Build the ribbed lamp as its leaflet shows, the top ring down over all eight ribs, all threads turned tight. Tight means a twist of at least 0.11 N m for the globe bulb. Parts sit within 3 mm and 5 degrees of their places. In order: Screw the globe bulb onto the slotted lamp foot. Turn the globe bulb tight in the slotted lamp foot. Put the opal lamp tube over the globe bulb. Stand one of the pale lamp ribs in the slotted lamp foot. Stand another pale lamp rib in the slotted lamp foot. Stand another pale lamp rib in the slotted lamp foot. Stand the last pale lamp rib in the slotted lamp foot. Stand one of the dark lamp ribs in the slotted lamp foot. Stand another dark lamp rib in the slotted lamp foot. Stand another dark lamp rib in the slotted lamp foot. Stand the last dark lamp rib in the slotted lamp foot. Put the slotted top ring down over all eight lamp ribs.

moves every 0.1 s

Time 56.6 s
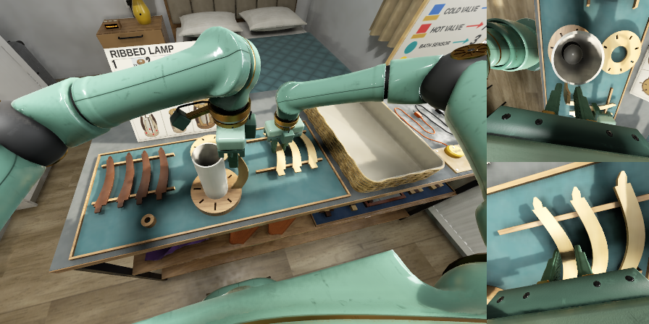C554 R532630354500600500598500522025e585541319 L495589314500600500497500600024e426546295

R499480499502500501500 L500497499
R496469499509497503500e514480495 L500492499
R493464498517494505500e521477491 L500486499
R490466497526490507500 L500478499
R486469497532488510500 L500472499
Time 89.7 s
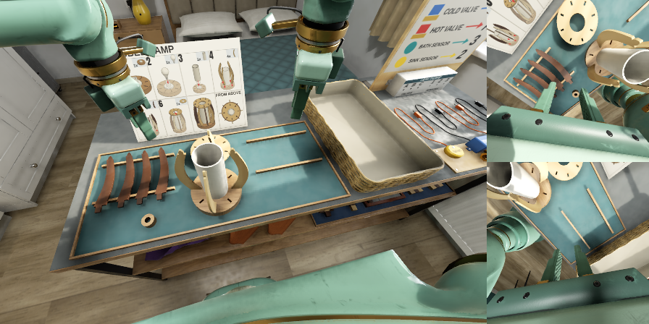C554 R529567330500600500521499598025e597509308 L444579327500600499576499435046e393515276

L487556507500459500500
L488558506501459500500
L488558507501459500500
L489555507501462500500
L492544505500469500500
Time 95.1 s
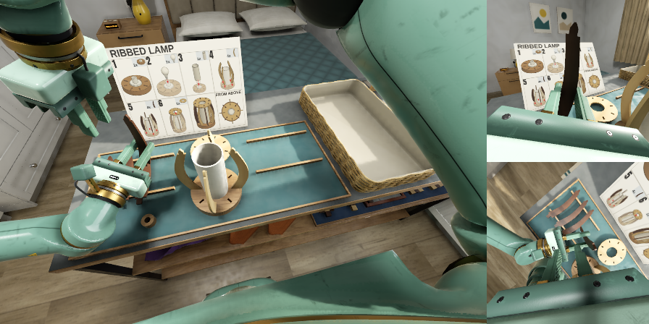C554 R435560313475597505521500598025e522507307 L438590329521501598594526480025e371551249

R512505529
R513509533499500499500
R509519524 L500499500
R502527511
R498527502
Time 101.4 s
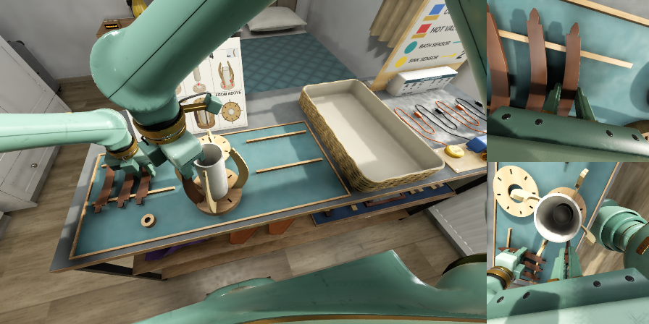C554 R471585303500600499573499431004e532492304 L422630328500600500598500522026e389536277

hold
hold
hold
L501500500500500500490
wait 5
R500503499
R501507499 L500498499
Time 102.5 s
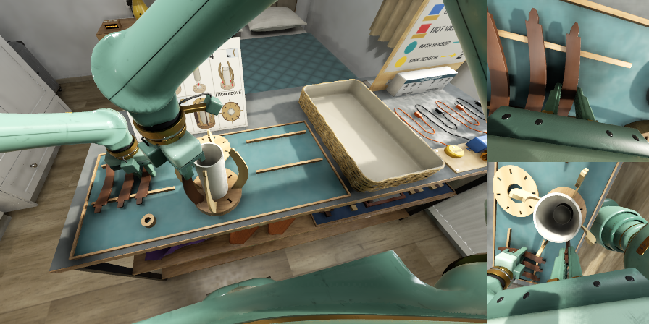C554 R471586303500600499573499431004e532492304 L422630328500600500598500522026e389536277

R501509500 L500490499
R500508500500500500519 L500480500502501500500
L503470501509503501500e487485487
L505464502518506503500e480483478
L507465502527509505500e477487473
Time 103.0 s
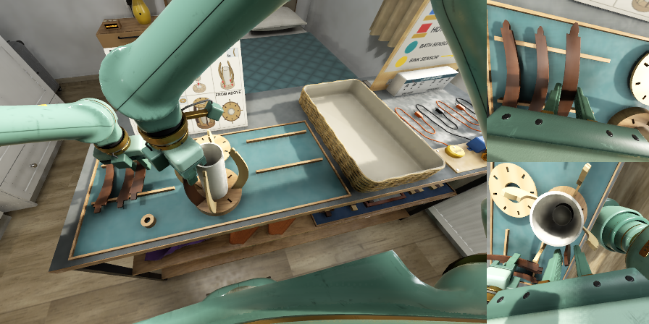C554 R471589303500600499573499431023e531494304 L423617329497598517599500516026e384530271

R501496499 L510468503534512505500
R501488499 L512472503537513505500
R499477500 L513472503537513504500
R492466501 L513472502537513505500
R484461503500498500500 L513473501538512505500
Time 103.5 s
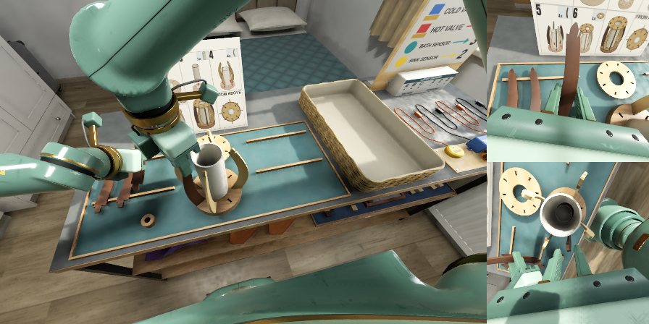C554 R469578303500600499573500431023e533490303 L430603331501568573600506494026e373535257

R473467506501484501500 L513476500539512505500e489534477
R465477509502468503503 L513478499538513505500e493533480
R466486509503454504500 L513479498537513505500e496530483
R471489508505446505500 L513481497534512505500e499527488
R474490506507442506500 L511486496527510504500e501520493
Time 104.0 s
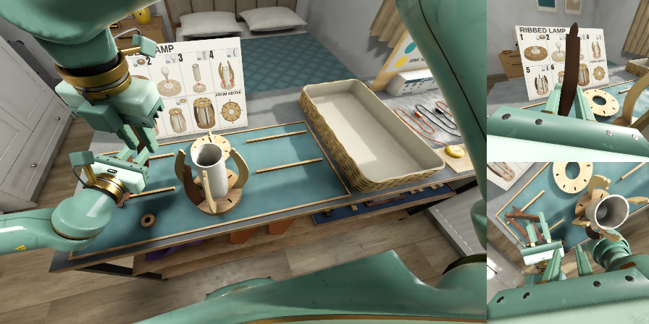C554 R454568307494600501599506485026e528497305 L436592330515517597596520482025e370550248

R475490506508442506500 L507492496518506502500e502513498
R474490506509443505500 L503497498510503501500
R474490506511443504500 L502499499504501501500
R474490506512444504500
R476490506512448504500
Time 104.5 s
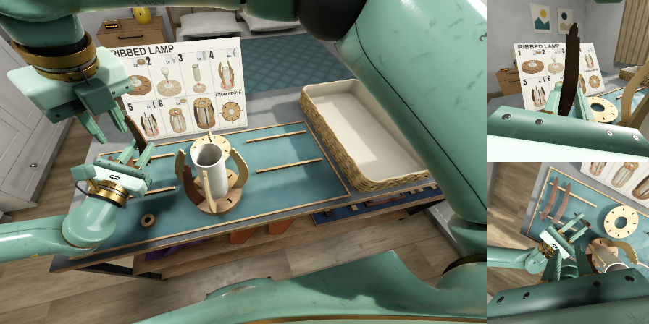C554 R440563311480598504554508584026e523511310 L438590329521500598594526480025e371553247

R482493504510460503500
R488495502508473502500
R494497501504485502500
R497498500502493501500
hold
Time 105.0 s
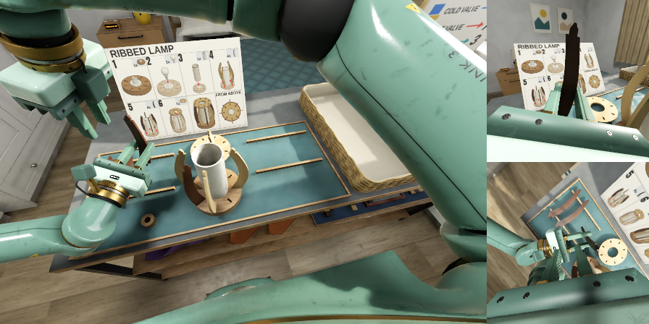C554 R435561312475597505521500598026e520516310 L438590329521501598594526480025e371553247

hold
hold
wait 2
R504500508
R509501518
R514503530500500499500
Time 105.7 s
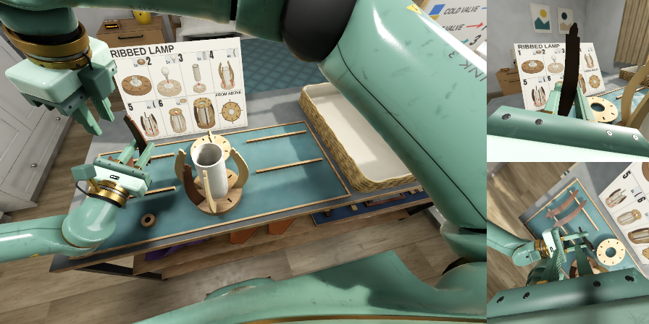C554 R436561315475597505521500598026e522517311 L438590329521500598594526480025e371553247

R515506534499500499500
R509517525
R503527512
R499528503
R498521500e499510502
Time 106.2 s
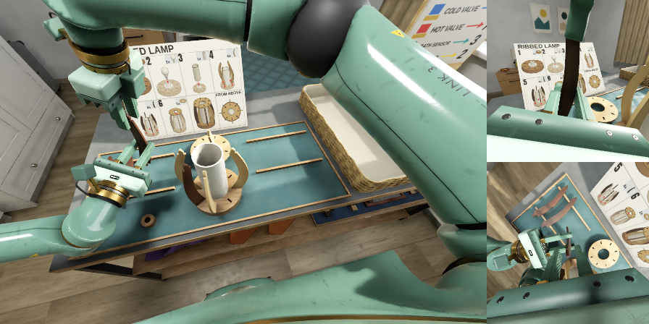C554 R440571326476597504521501598026e524524314 L438590329521501598594526480025e371553247

R499513499e499502500
R500506499501500500473e500500500
hold
R501501499500500500500
R500499500
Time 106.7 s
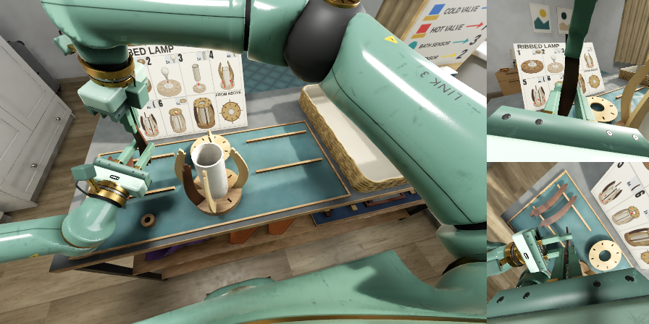C554 R440575326476597505521500598005e524525314 L438590329521501598594526480025e371553247

hold
hold
hold
hold
L500500500500500500521
hold
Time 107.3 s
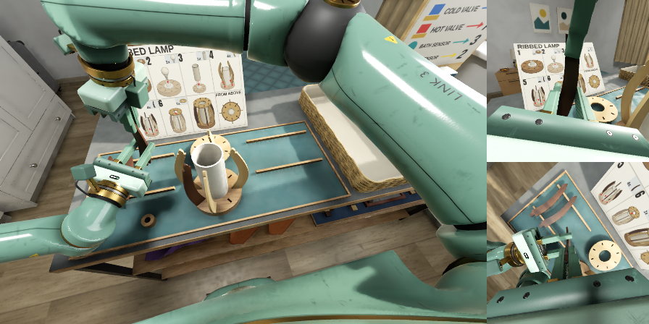C554 R440575326476597505521500598005e524525314 L438590329521501598594526480043e371553247

hold
hold
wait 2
L500499498
L498499491
L493500484498499500500
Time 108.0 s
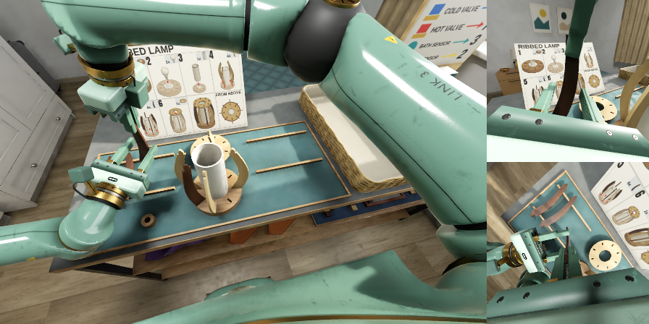C554 R440575326476597505521501598004e524525314 L437590327521501598594526480046e370553246

L477504486487495498500
R501499500500498500500 L462508492476492497500
R503500501502491499500 L455510497469489496500e488467471
R506500502504481497500 L456513499466488495500e493467481
R510501504507466495500 L465517501464488494500e498468498
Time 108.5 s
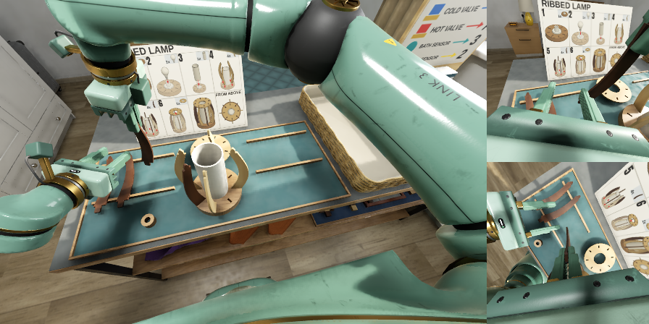C554 R441575327478597504502497600004e525526315 L418595324506545589599511487046e365541233

R513501506509454493500 L475521501464488494500e503474514
R516501507510447493500 L483524502464487495500e507479528
R517501506509444493500 L490527502463487495500e513483541
R517502506508443493500 L495528502463488495500e518484548
R516501506508443492500 L497527502463488495500e522484550
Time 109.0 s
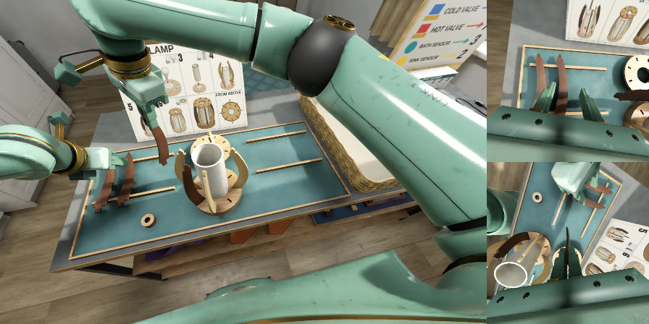C554 R449575330485599501424488564004e526532316 L411607325498586551600500504046e369531247

R517501505507443493500 L497524501464488496500
R517501503505443493500 L498521499467489496500
R518501502504442494500 L499516499474491496500
R518501501503443494500 L500510500483494497500
R519502498502447494500 L500504499491497499500
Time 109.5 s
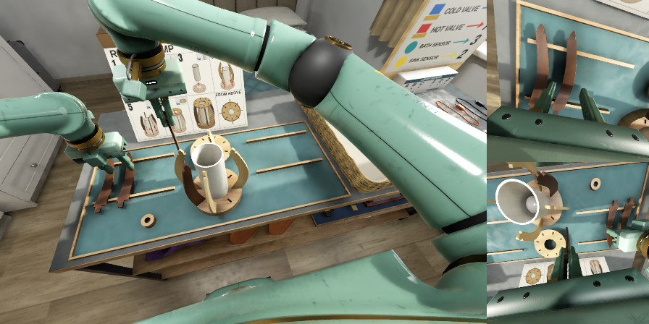C554 R458576332495600500406496466004e529538317 L409617326500600502598500522046e380529266

R521503495501454495500 L501501499
R521505489500470497500
R520506485500486498500
R518506484
R514504486
